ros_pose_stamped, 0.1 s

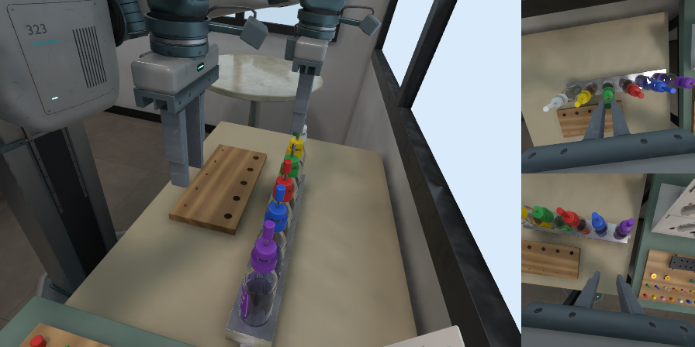R 524 -157 307, 0 0 -100, 15 -99 0, 40. L 625 82 307, 0 0 -100, 15 -99 0, 14. Base. Camera 735 -447 559, -26 77 -59, 92 38 9
right_pose: {position: {x: 0.5237, y: -0.1573, z: 0.3067}, orientation: {x: -0.997, y: -0.076, z: 0.001, w: 0.001}}
right_gripper: {position: 0.0396}
left_pose: {position: {x: 0.6248, y: 0.0820, z: 0.3073}, orientation: {x: 0.997, y: 0.075, z: -0.001, w: 0.001}}
left_gripper: {position: 0.0144}
base: {forward: 0.0000, left: 0.0000, turn_left: 0.000}

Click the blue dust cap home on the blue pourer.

right_pose: {position: {x: 0.5238, y: -0.1573, z: 0.3066}, orientation: {x: -0.997, y: -0.076, z: 0.001, w: 0.001}}
left_pose: {position: {x: 0.6252, y: 0.0821, z: 0.3038}, orientation: {x: 0.997, y: 0.075, z: -0.002, w: 0.000}}
left_gripper: {position: 0.0000}
base: {forward: 0.0001, left: 0.0000, turn_left: 0.000}
